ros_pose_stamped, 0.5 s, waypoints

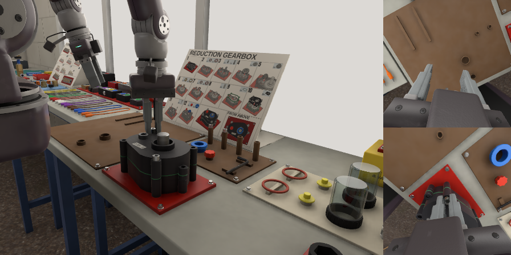R 363 -113 978, 0 -1 -100, 90 -44 0, 12. L 374 191 1047, 25 -17 -95, -59 -80 -1, 57. Base. Camera 13 -607 1168, 66 69 -30, 73 -69 3
right_pose: {position: {x: 0.3628, y: -0.1125, z: 0.9778}, orientation: {x: 0.850, y: 0.527, z: -0.002, w: 0.003}}
right_gripper: {position: 0.0120}
left_pose: {position: {x: 0.3736, y: 0.1915, z: 1.0473}, orientation: {x: 0.939, y: -0.309, z: 0.145, w: 0.044}}
left_gripper: {position: 0.0567}
base: {forward: 0.0000, left: 0.0000, turn_left: 0.000}

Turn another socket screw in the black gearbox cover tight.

right_pose: {position: {x: 0.3650, y: -0.1101, z: 0.9782}, orientation: {x: 0.999, y: -0.037, z: 0.002, w: 0.002}}
right_gripper: {position: 0.0000}
left_pose: {position: {x: 0.3738, y: 0.1922, z: 1.0471}, orientation: {x: 0.939, y: -0.309, z: 0.145, w: 0.044}}
base: {forward: 0.0002, left: 0.0001, turn_left: 0.000}
